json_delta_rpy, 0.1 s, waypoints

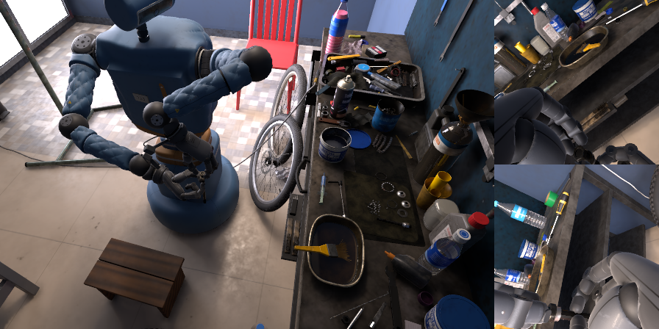R 506 312 87, -42 91 3, 81 39 -44, 0, tips 17 37 107, 24 52 109, 6 45 63, -14 43 56. L 509 306 145, 0 -1 -100, 1 -100 1, 17, tips 17 -30 123, 25 -64 125, 6 -62 123, -14 -42 57. Camera 1057 563 876, -63 -13 -76, -20 98 0

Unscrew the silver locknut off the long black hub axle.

{"right": {"position": {"x": 0.0, "y": 0.2, "z": 0.8}, "thumb": {"thumb_x": 5.6, "thumb_y": 14.7, "thumb_z": -5.1}, "index": {"index_x": -1.0, "index_y": -19.0, "index_z": -18.0}, "middle": {"middle_x": 0.0, "middle_y": -0.9, "middle_z": -0.1}, "ring": {"ring_x": 0.2, "ring_y": -0.9, "ring_z": -0.1}}, "left": {"position": {"x": -0.3, "y": 0.0, "z": 0.0}, "rotation": {"roll": 0.3, "pitch": 0.2, "yaw": -15.0}, "grip": 0.25, "thumb": {"thumb_x": 0.0, "thumb_y": 3.0, "thumb_z": 0.0}, "index": {"index_x": 0.8, "index_y": -3.9, "index_z": 0.2}, "middle": {"middle_x": 0.0, "middle_y": -3.8, "middle_z": 0.8}, "ring": {"ring_x": 0.0, "ring_y": 0.8, "ring_z": 4.7}}}
